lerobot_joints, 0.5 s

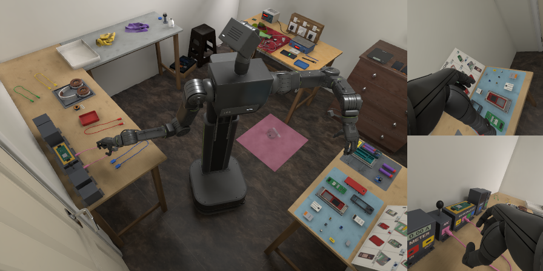R joints -13 9 75 106 -22 -64 76, 78 -713 142, 18 -51 -84, -70 -67 26, 20, tips 13 17 91, 14 62 92, 5 37 62, -8 34 55, -18 33 50. L joints -55 74 70 128 76 -72 25, 393 410 344, 0 0 -100, -100 0 0, 81, tips 13 10 103, 18 -89 104, 3 -90 105, -11 -90 102, -24 -88 86. Torso joints 819. Base. Camera 885 -379 1213, -60 16 -79, 21 98 4
{"right_j1.pos": -12.7, "right_j2.pos": 8.7, "right_j3.pos": 75.0, "right_j4.pos": 105.6, "right_j5.pos": -21.9, "right_j6.pos": -63.7, "right_j7.pos": 75.6, "right_grip.pos": 25, "right_thumb_x.pos": 13.4, "right_thumb_y.pos": 16.6, "right_thumb_z.pos": 90.8, "right_index_x.pos": 13.7, "right_index_y.pos": 62.3, "right_index_z.pos": 91.7, "right_middle_x.pos": 5.5, "right_middle_y.pos": 36.9, "right_middle_z.pos": 61.8, "right_ring_x.pos": -8.1, "right_ring_y.pos": 34.1, "right_ring_z.pos": 55.2, "right_little_x.pos": -18.1, "right_little_y.pos": 33.2, "right_little_z.pos": 49.7, "left_j1.pos": -55.0, "left_j2.pos": 74.3, "left_j3.pos": 69.7, "left_j4.pos": 128.5, "left_j5.pos": 76.3, "left_j6.pos": -72.5, "left_j7.pos": 24.7, "left_grip.pos": 100, "left_thumb_x.pos": 12.6, "left_thumb_y.pos": 10.4, "left_thumb_z.pos": 103.3, "left_index_x.pos": 17.7, "left_index_y.pos": -89.0, "left_index_z.pos": 104.3, "left_middle_x.pos": 3.4, "left_middle_y.pos": -89.5, "left_middle_z.pos": 105.2, "left_ring_x.pos": -10.6, "left_ring_y.pos": -90.1, "left_ring_z.pos": 102.1, "left_little_x.pos": -23.7, "left_little_y.pos": -87.9, "left_little_z.pos": 85.7, "t1.pos": 819.3, "forward.pos": 0.0, "left.pos": 0.0, "turn_left.pos": 0.0}

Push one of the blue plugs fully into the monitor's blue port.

{"right_j1.pos": -13.6, "right_j2.pos": 0.3, "right_j3.pos": 81.1, "right_j4.pos": 100.3, "right_j5.pos": -12.8, "right_j6.pos": -58.3, "right_j7.pos": 81.0, "right_grip.pos": 26, "right_thumb_x.pos": 13.2, "right_thumb_y.pos": 16.1, "right_thumb_z.pos": 90.7, "right_index_x.pos": 13.7, "right_index_y.pos": 62.6, "right_index_z.pos": 91.7, "right_middle_x.pos": 5.5, "right_middle_y.pos": 37.1, "right_middle_z.pos": 61.8, "right_ring_x.pos": -8.2, "right_ring_y.pos": 34.1, "right_ring_z.pos": 55.3, "right_little_x.pos": -17.9, "right_little_y.pos": 33.2, "right_little_z.pos": 49.7, "left_j1.pos": -54.9, "left_j2.pos": 74.3, "left_j3.pos": 69.7, "left_j4.pos": 128.5, "left_j5.pos": 76.3, "left_j6.pos": -72.5, "left_j7.pos": 24.7, "left_grip.pos": 100, "left_thumb_x.pos": 12.6, "left_thumb_y.pos": 10.4, "left_thumb_z.pos": 103.3, "left_index_x.pos": 17.8, "left_index_y.pos": -89.0, "left_index_z.pos": 104.3, "left_middle_x.pos": 3.4, "left_middle_y.pos": -89.5, "left_middle_z.pos": 105.2, "left_ring_x.pos": -10.6, "left_ring_y.pos": -90.1, "left_ring_z.pos": 102.1, "left_little_x.pos": -23.7, "left_little_y.pos": -87.9, "left_little_z.pos": 85.7, "t1.pos": 819.1, "forward.pos": 0.1, "left.pos": -0.3, "turn_left.pos": 0.0}
